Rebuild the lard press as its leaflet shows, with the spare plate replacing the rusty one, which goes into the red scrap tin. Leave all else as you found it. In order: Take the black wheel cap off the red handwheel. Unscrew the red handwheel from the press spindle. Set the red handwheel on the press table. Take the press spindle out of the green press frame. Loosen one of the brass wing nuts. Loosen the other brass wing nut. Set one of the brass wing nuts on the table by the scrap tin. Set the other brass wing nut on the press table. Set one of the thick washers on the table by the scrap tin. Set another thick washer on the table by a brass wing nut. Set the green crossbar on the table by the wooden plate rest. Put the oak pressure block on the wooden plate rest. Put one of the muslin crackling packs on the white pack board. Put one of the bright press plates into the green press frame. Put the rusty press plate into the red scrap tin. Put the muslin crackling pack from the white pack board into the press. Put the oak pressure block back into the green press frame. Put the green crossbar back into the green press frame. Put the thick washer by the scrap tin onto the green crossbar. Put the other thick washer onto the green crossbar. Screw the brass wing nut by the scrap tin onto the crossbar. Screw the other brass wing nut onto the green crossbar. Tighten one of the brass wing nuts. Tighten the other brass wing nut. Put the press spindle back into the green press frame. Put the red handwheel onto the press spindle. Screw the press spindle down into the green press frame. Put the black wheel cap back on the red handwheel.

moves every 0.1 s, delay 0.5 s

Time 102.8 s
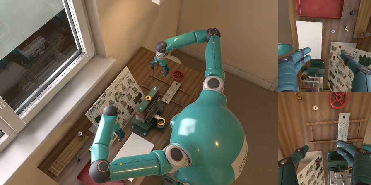C556 R521827504499600499583500445068t500452646i512537647m488537647e593757515 L456814388497600496416500554076t500549646i512456647m488456647e453744318

R486471456t500503500i500498500m500498500 L500501500t500500499i500501500m500501500
R485475454t500507499i500496499m500496499 Lt500496500i500504500m500504500
R485481451t500501500i500499500m500499500 Lt500498500i500500499m500499500
R485486450t500500501i500502500m500502500 Li500499500m500499500
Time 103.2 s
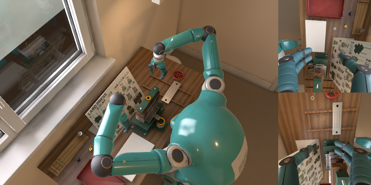C556 R517813488499600499583500445055t500462646i512534647m488534647e587752513 L464799391497600495415500553071t500547646i512459647m488459647e455739321

R486496454t500499501e463488481
R488504460500500500500
R493513475
R497518489
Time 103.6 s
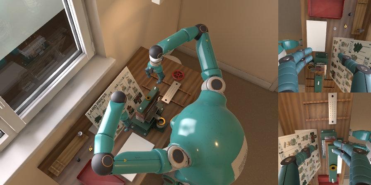C556 R510799466499600499583500445046t500467645i512530646m488530646e568744508 L464797391497600494415500553065t500543646i512461647m488461647e455737322

R499514498
hold
hold
hold
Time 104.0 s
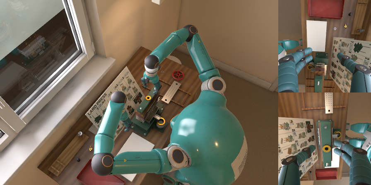C556 R504798447500600499583500445049t500466646i512532646m488533646e554741501 L464797391497600494415500553066t500542646i512459647m488460647e455738322

R497508495
R493516490
R494522492
R498523497
